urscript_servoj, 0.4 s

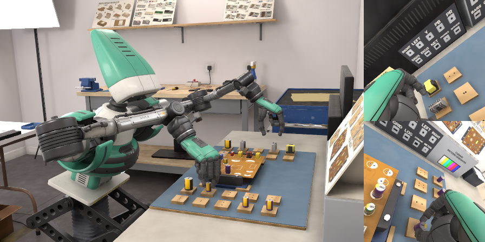R joints 143 61 -106 129 72 -84 83, 523 -191 894, 3 0 -100, 96 -26 3, 3, tips 15 33 125, 16 60 126, 6 43 74, -10 40 65, -21 39 59. L joints 117 60 -76 101 72 -81 41, 632 259 940, 3 1 -100, -100 -1 -3, 27, tips 15 -17 124, 15 -76 126, 6 -43 74, -10 -40 66, -21 -39 60. Torso joints 95. Base. Camera 834 -1153 1282, -37 91 -20, 93 37 -3
servoj([2.4943, 1.0685, -1.8534, 2.2482, 1.2526, -1.4748, 1.4422]) # right
rq_move(246) # right
set_thumb([0.015, 0.033, 0.125]) # right
set_index([0.016, 0.060, 0.126]) # right
set_middle([0.006, 0.043, 0.074]) # right
set_ring([-0.010, 0.040, 0.065]) # right
set_little([-0.021, 0.039, 0.059]) # right
servoj([2.0494, 1.0442, -1.3192, 1.7597, 1.2559, -1.4092, 0.7144]) # left
rq_move(183) # left
set_thumb([0.015, -0.017, 0.124]) # left
set_index([0.015, -0.076, 0.126]) # left
set_middle([0.006, -0.043, 0.074]) # left
set_ring([-0.010, -0.040, 0.066]) # left
set_little([-0.021, -0.039, 0.060]) # left
set_torso([0.095])
set_base([0.000, 0.000, 0.0000])

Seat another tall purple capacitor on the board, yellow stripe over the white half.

servoj([2.5490, 0.9858, -1.8242, 2.1528, 1.3408, -1.5005, 1.4105]) # right
rq_move(255) # right
set_thumb([0.016, 0.045, 0.121]) # right
set_index([0.018, 0.048, 0.122]) # right
set_middle([0.006, 0.043, 0.069]) # right
set_ring([-0.010, 0.040, 0.061]) # right
set_little([-0.020, 0.040, 0.054]) # right
servoj([2.0463, 1.0439, -1.3209, 1.7571, 1.2553, -1.4057, 0.7131]) # left
rq_move(182) # left
set_ring([-0.010, -0.040, 0.065]) # left
set_little([-0.022, -0.039, 0.060]) # left
